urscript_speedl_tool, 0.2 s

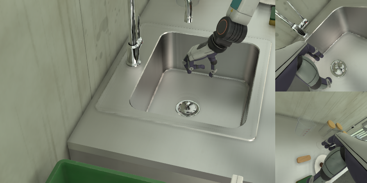R 429 708 1548, 0 100 0, -46 0 89, 93, tips 15 -10 122, 21 103 119, 4 105 123, -13 105 119, -28 101 98. L 187 973 1231, 6 100 -3, 89 -7 -44, 60, tips 15 -10 122, 24 -85 123, 6 -85 123, -8 -31 78, -18 -32 70. Camera 1900, -2 65 76, 100 3 0

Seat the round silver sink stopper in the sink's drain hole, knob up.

speedl(in_tool([0.010, 0.004, 0.000, 0.00, 0.00, -0.01]), a=5) # right
rq_move(0) # right
set_thumb([0.000, 0.000, 0.000]) # right
set_index([0.000, 0.000, 0.000]) # right
set_middle([0.000, 0.000, 0.000]) # right
set_ring([0.000, 0.000, 0.000]) # right
set_little([0.000, 0.000, 0.000]) # right
speedl(in_tool([-0.006, 0.040, -0.105, 0.00, 0.00, -0.01]), a=5) # left
rq_move(89) # left
set_thumb([0.000, 0.000, 0.000]) # left
set_index([0.000, 0.000, 0.000]) # left
set_middle([0.000, 0.000, 0.000]) # left
set_ring([0.000, 0.000, 0.000]) # left
set_little([0.000, 0.000, 0.000]) # left
